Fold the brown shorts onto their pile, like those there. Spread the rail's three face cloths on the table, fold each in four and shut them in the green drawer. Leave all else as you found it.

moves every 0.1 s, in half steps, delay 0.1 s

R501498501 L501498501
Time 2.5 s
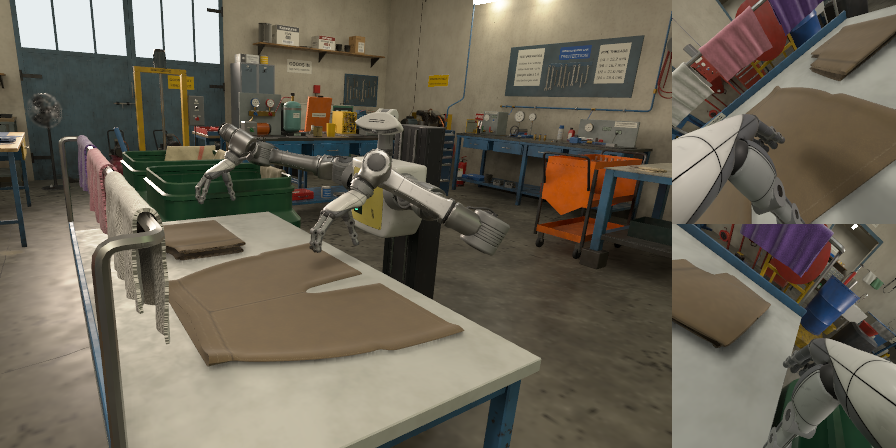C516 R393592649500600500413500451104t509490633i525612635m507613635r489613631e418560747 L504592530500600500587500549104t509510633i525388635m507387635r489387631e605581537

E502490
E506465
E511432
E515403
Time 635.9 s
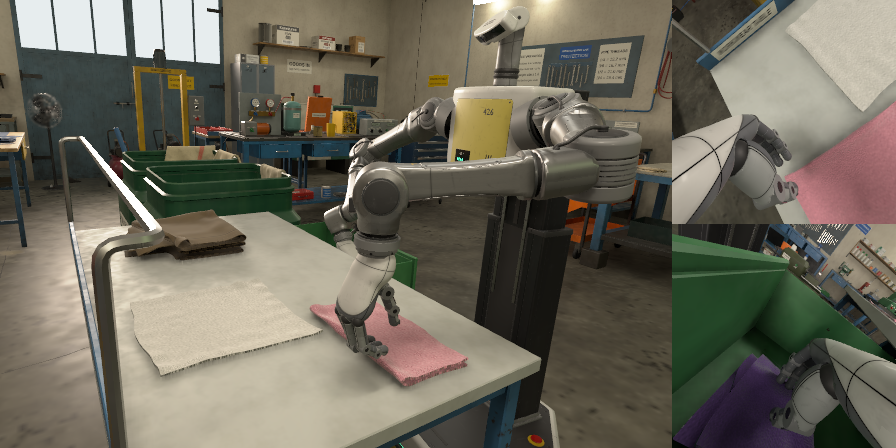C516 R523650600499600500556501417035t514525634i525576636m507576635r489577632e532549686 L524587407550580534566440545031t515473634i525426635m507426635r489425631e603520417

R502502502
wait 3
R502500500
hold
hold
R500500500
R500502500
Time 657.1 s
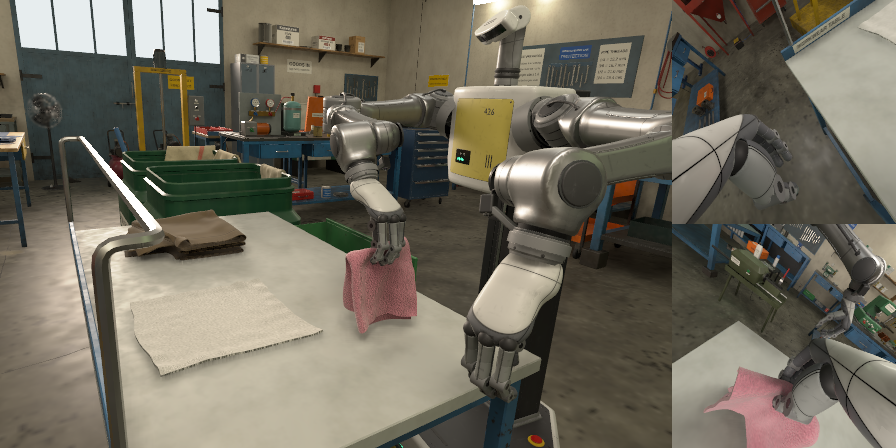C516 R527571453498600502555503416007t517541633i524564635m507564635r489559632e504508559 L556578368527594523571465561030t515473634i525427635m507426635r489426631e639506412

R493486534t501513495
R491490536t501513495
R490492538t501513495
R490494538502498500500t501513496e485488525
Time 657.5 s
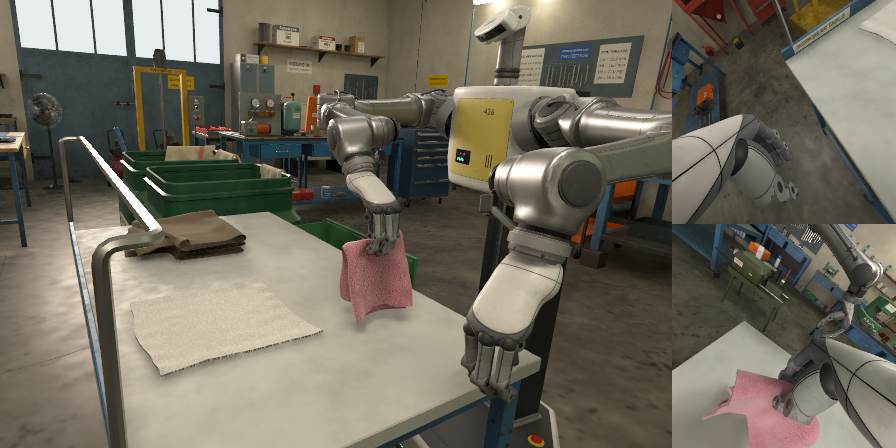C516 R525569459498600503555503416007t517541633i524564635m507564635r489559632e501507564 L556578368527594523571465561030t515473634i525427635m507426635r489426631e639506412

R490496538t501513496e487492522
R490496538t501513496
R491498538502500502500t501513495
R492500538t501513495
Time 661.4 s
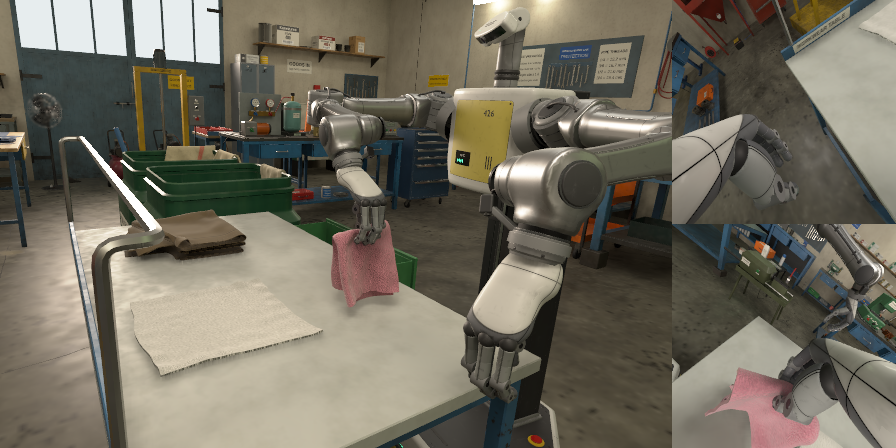C516 R519570477497600505555506417007t517541634i524564635m507564635r489559632e493505581 L556578368527594523571465561030t515473634i525427635m507426635r489426631e640507412

R484496541t501513495e489492532
R484496543t501513495
R484494545t501513495
R484496549t501513495
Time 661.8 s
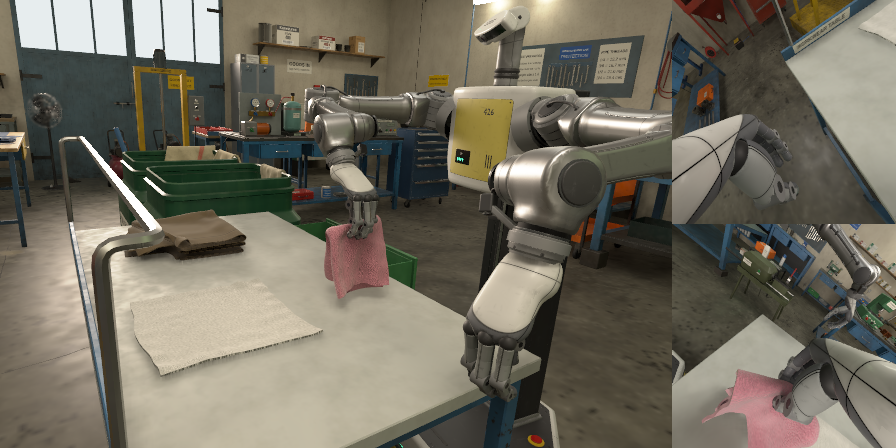C516 R516569486497600504555506417007t517541633i524564635m507564635r489559632e490504589 L556578368527594522571465561030t515473634i525427635m507426635r489426631e639507412

R480496551t501513496
R480496553502498502500t501513496
R480496555t501513496
R480496557502500500500t501513495
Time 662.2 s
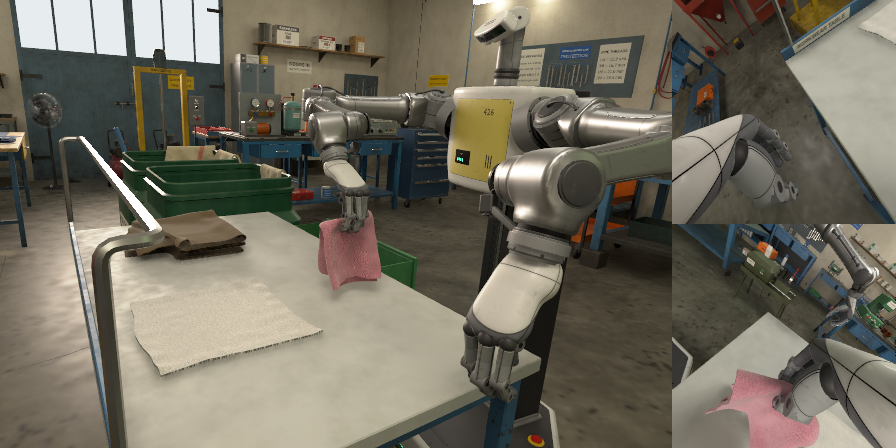C516 R511569496496600505556507417007t517541634i524564635m507564635r489559632e488503600 L556578368527594523571465561030t515473634i525427635m507426635r489426631e639507412

R480496559t501513495
R480496561502500500500t501513495e496488552
R479496563t501513495
R477494565t501513496
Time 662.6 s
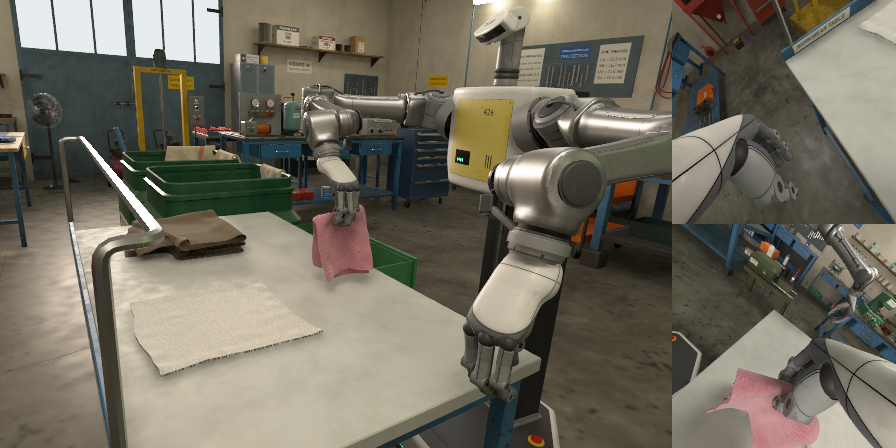C516 R506568509495600506555507417007t517541633i524564635m507564635r489559632e486501612 L556578368527594523571465561030t515473634i525427635m507426635r489426631e639507412

R477496567502500500500t501513496
R477496571504500500500t501513496
R477496573t501513495
R477496573t501513495
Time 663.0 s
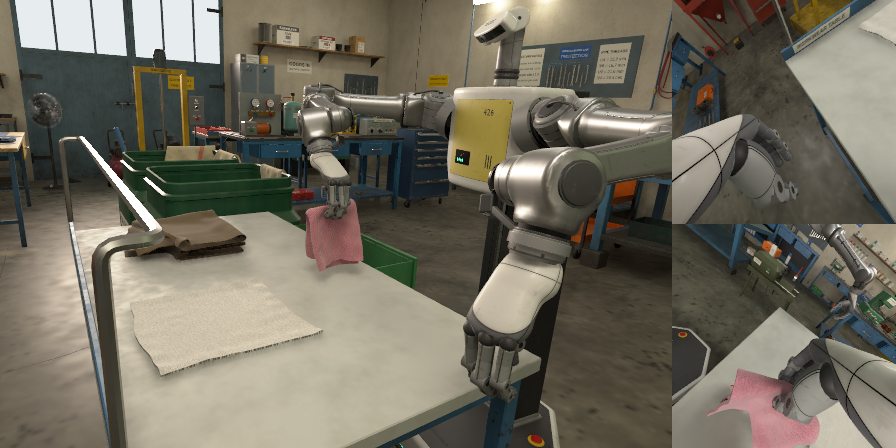C516 R501567523495600507555508417007t517541634i524564635m507564635r489559632e487500625 L556578368527594523571465561030t515473634i525427635m507426635r489426631e639507412

R477498575502500502500t501513495e510490560
R477498577504500502500t501513495e512488559
R477498579t501513495e514490557
R477498579t501513496e518488561
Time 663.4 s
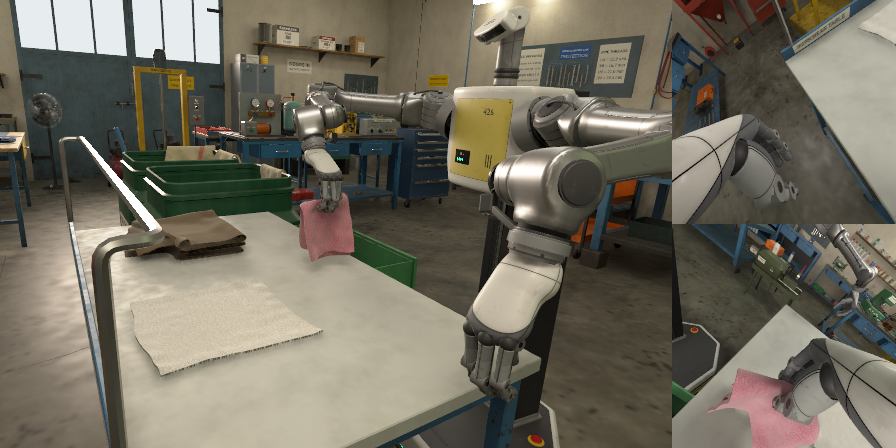C516 R496567538494599508555510417007t517540633i524563635m507564635r489559632e490498640 L556578368527594523571465561030t515473634i525427635m507426635r489426631e639507412

R477498581502500500500t501513496e520488559
R477498583504500502500t501514496
R477498583t501514495
R479498583504500502500t501513495
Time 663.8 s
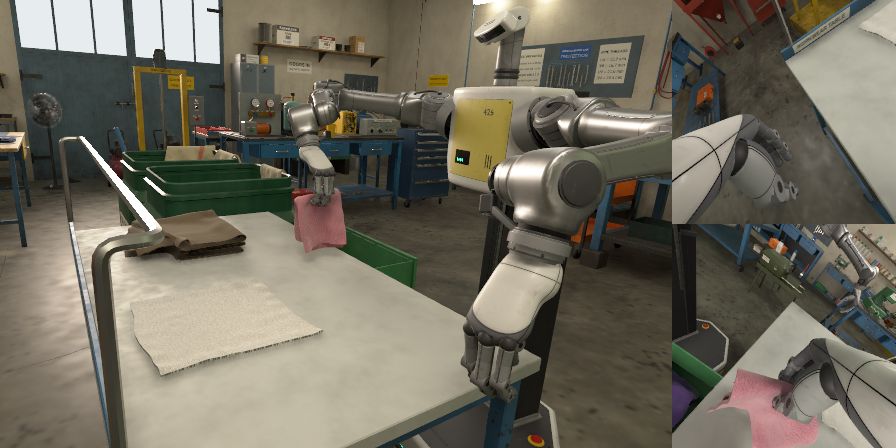C516 R492567553493599509555511417007t517541634i524564635m507564635r489559632e494496650 L556578368527594523571465561030t515473634i525427635m507426635r489426631e639507412

R479500587t501513495
R479500587504500500500t501514495
R481500587504500500500t501514495
R481498587506500502500t501514495e534482549
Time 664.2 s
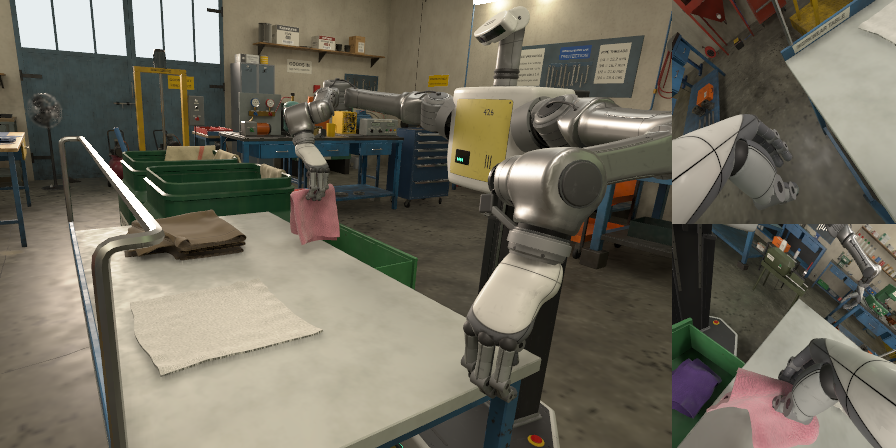C516 R486567573492599511555514418007t517540634i524563635m507564635r489559632e502494667 L556578368527594523571465561030t515473634i525427635m507426635r489426631e639507412

R482498589t501514495e536480547
R484498589504500502500t501514495e536482543
R484500589504500502500t501514495
R485498587506500502500t501514495
